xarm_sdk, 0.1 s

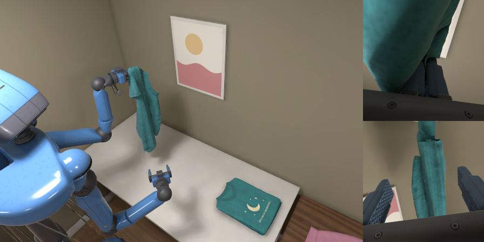R 469 -231 1166, 59 75 -31, -79 62 0, 94. L 677 42 1638, 98 -21 -4, 21 98 0, 7. Base. Camera -127 -966 2286, 58 51 -64, 61 -79 -8
right.set_servo_cartesian([468.8, -231.0, 1166.2, -179.5, 72.1, -127.7])
right.set_gripper_position(849)
left.set_servo_cartesian([677.1, 42.1, 1637.6, 179.6, 87.6, 167.3])
left.set_gripper_position(60)
base.move(0.0, 0.0, 0.0)

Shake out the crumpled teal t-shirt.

right.set_servo_cartesian([467.7, -229.7, 1163.8, -179.6, 71.9, -127.7])
left.set_servo_cartesian([677.6, 41.5, 1637.6, 180.9, 87.6, 168.6])
left.set_gripper_position(4)
base.move(0.0, -0.2, 0.0)
